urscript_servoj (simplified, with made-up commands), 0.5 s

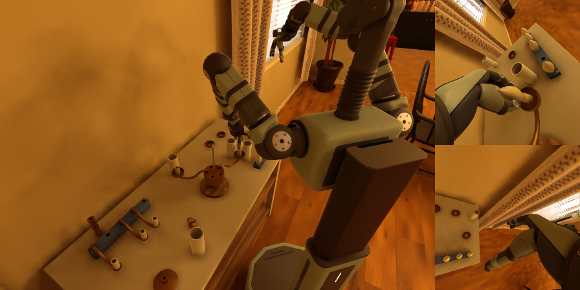R joints 148 -7 56 54 73 -37 -30, 554 -11 1331, 0 0 -100, 100 0 0, 81, tips 13 -11 103, 20 89 104, 5 90 105, -9 34 55. L joints 140 26 3 133 -3 23 -46, 427 198 962, -1 2 -100, -90 43 2, 24, tips 13 -20 104, 20 -58 105, 5 -57 105, -8 -36 47. Torso joints 794. Base. Camera -432 515 1642, 78 -18 -60, -25 -97 -2
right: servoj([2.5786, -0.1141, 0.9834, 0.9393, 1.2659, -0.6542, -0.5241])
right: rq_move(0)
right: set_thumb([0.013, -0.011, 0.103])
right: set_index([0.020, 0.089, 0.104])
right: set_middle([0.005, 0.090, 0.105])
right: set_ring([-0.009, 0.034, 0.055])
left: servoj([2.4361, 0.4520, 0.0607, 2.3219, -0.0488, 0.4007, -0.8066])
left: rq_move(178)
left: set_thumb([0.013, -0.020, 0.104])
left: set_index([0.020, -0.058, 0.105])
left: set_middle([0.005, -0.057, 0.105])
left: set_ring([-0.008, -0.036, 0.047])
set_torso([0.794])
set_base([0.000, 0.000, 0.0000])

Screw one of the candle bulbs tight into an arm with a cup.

right: servoj([2.5787, -0.1127, 0.9834, 0.9404, 1.2659, -0.6538, -0.5243])
right: set_thumb([0.013, -0.010, 0.103])
right: set_middle([0.006, 0.090, 0.105])
right: set_ring([-0.009, 0.034, 0.056])
left: servoj([2.4031, 0.5308, -0.0060, 2.1245, -0.2440, -0.1141, -1.4225])
left: rq_move(225)
left: set_thumb([0.015, -0.040, 0.099])
left: set_index([0.018, -0.046, 0.102])
left: set_middle([0.005, -0.049, 0.102])
set_base([0.000, 0.000, 0.0003])
